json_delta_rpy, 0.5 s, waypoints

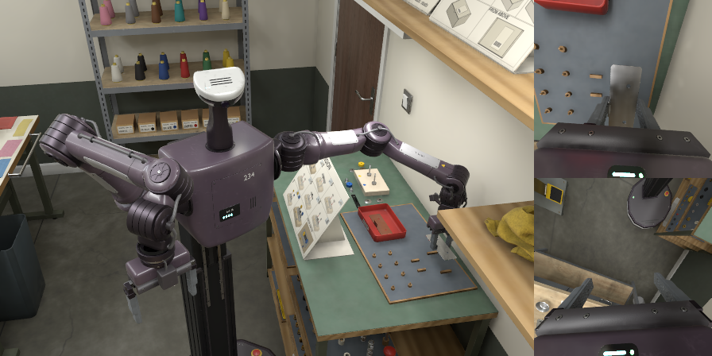R 395 -347 497, 0 0 -100, 0 100 0, 110. L 377 673 99, 0 0 -100, 42 91 0, 47. Base. Camera 1069 -586 1238, -67 50 -55, 60 80 -1

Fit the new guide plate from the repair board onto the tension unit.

{"right": {"position": {"x": 0.2, "y": -0.1, "z": 0.0}, "rotation": {"roll": 0.1, "pitch": -0.1, "yaw": 0.0}}, "left": {"position": {"x": -5.9, "y": -33.8, "z": 27.8}, "rotation": {"roll": -0.2, "pitch": 0.1, "yaw": -0.1}, "grip": 0.35}, "base": {"forward": 0.1, "left": 0.0, "turn_left": 0.0}}
